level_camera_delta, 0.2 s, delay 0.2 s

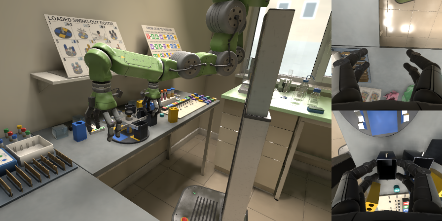R -53 445 1138, -1 100 0, -75 -1 66, 40, tips 18 -28 146, 18 28 146, -18 28 146, -18 -28 146. L -197 341 656, 0 100 0, 82 0 -57, 87, tips 18 52 147, 18 -51 146, -18 -51 147, -18 51 147. Base. Camera 527, 2 35 94, 100 -7 0

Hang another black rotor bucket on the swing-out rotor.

R500477500500485500485t500522492i500469488m500469488r500531488 L500500500500500500501t500500500i500500500m500499500r500500500 B500500500
